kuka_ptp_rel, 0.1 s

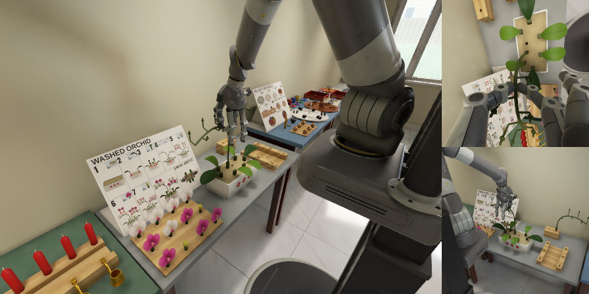R joints -68 40 -79 130 54 50 123, 527 7 307, 28 -1 -96, -94 18 -27, 1, tips 0 -13 175, 30 95 176, 0 11 177, -30 94 177. Torso joints 839. Base. Camera 24 621 642, 56 -67 -48, -76 -65 3

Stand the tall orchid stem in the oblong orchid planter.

PTP_REL {A1 -0.17, A2 -0.05, A3 -0.20, A4 -0.03, A5 -0.22, A6 0.11, A7 0.13}
SET_thumb({thumb_x 0.0, thumb_y -12.0, thumb_z 5.0})
SET_middle({middle_x 0.0, middle_y 18.0, middle_z 9.0})
